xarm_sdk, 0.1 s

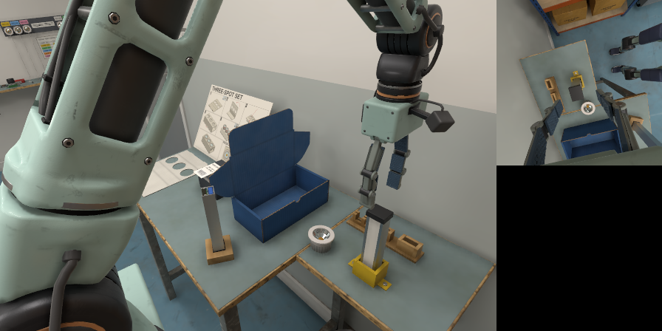R 546 46 256, 0 0 -100, -100 -8 0, 79. Base. Camera 102 -219 602, 43 75 -51, 84 -54 -9
arm.set_servo_cartesian([545.6, 46.0, 255.7, -179.8, -0.1, -85.6])
arm.set_gripper_position(487)
base.move(0.0, 0.0, 0.0)

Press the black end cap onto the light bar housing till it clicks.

arm.set_servo_cartesian([529.4, 44.6, 284.4, -180.0, 0.1, -85.6])
arm.set_gripper_position(691)
